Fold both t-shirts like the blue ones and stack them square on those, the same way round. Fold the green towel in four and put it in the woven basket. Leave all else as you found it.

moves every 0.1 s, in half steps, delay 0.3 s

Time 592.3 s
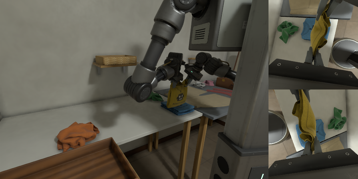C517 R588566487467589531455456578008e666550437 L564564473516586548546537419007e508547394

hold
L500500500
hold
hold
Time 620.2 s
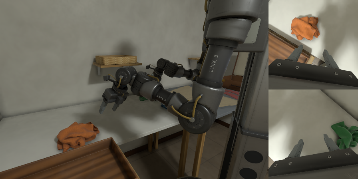C517 R519577499454587518506483598070e607551494 L466577396453587518561517577070e556553345

B496500582
B497500580
B497501575
B497501571
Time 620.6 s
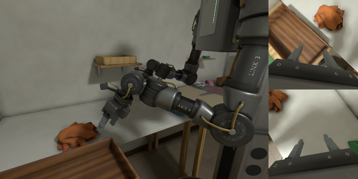C517 R499577474451587506482483597070e587551490 L474577361450587506540517590070e573553334

B497501567
B497501561
L500500502 B497501556
B498501550
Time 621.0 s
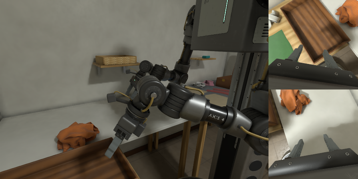C517 R488577449451587495461483591070e570551484 L487577333450587495520517596070e589553328

R500500502 B498501544
R500500502 B498501536
B498501531
B499501524
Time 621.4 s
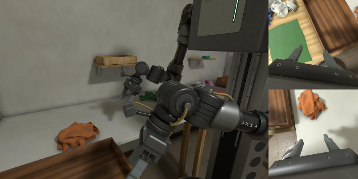C517 R483577429452587487448483584070e559551477 L500577315452587487505517598070e601552326

L498500502 B499501517
R500500502 B499501509
B501501503
B510501500
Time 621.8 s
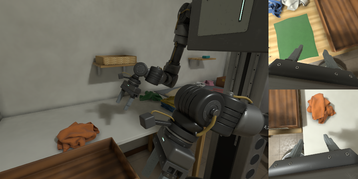C517 R482577419453587483441483579070e554551473 L508577306453587483497517598070e607552325

B524501498
B539500492
B551500487
B559499489
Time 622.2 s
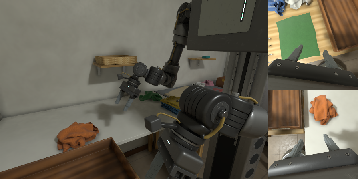C517 R480576415453586482439483577070e549551470 L509576304453586482494518598070e605552323

B562499490
L502498502 B562499490
B557498492
B549498492
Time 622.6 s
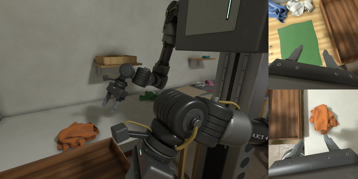C517 R458577408454587482439483577070e528551462 L487577296453587482494517598070e583552315

B537498495
B524498497
B510498497
R508496503500500502500 B502498494
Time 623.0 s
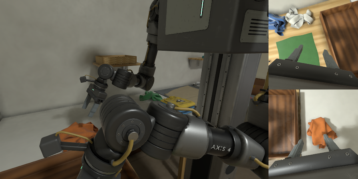C517 R437577401454587483440483578070e509551456 L465577289454587483495517598070e563552308

B500498487
B502498476
L494502501 B503498465
R494502503 B504498455
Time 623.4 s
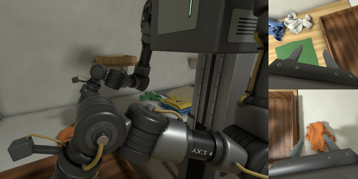C517 R435577402453587484441483579070e508551457 L460577290453587483497517598070e558552307

L496500502500502500500 B505498446
B506498438
B506498432
R500500502 B507498426
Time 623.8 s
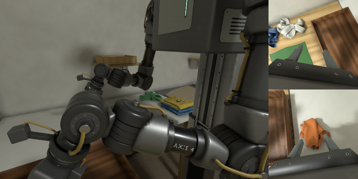C517 R435577416451587489451483585070e516551463 L448577301451587489508517598070e547552309

B507498422
L498500502 B507498418
B507498418
B508498416
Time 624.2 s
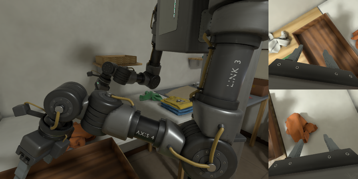C517 R442577442450587499469483594070e531551470 L431577326450587499529517594070e528553314

B507498418
B507498419
B506498422
B506498426
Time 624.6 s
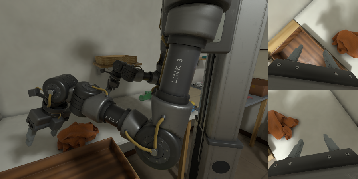C517 R456577469451587511492483598070e549551475 L417577360451587511550517585070e508552324

B505498433
B505498440
L500500498 B504498448
L500500496 B503498456
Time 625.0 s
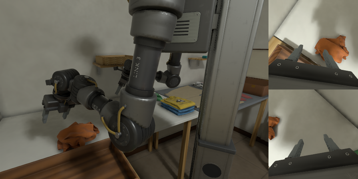C517 R474577490455587522514483597070e566551475 L412577392455587522568517571070e493552337

R498500498 B503498464
B502498474
B501498485
R498500498 L500500496
